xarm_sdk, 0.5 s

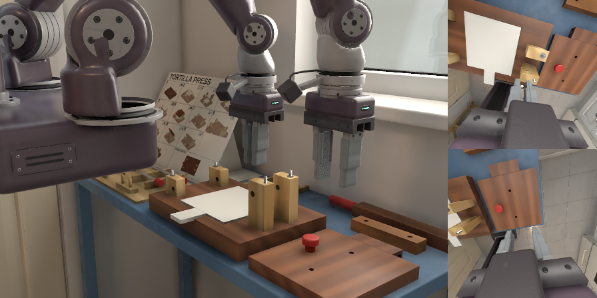R 352 -327 189, -1 0 -100, 1 -100 0, 40. L 360 -127 173, 0 2 -100, 7 -100 -2, 11. Base. Camera -213 -820 409, 57 79 -24, 81 -59 -1
right.set_servo_cartesian([352.2, -327.0, 189.2, -179.8, 0.4, 0.3])
right.set_gripper_position(359)
left.set_servo_cartesian([360.0, -126.8, 173.3, -178.8, -0.2, 3.9])
left.set_gripper_position(99)
base.move(0.0, 0.0, 0.0)

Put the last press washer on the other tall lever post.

right.set_servo_cartesian([352.3, -326.9, 189.2, -179.7, 0.4, 0.3])
left.set_servo_cartesian([363.0, -156.5, 163.8, -179.8, -0.3, 0.4])
left.set_gripper_position(0)
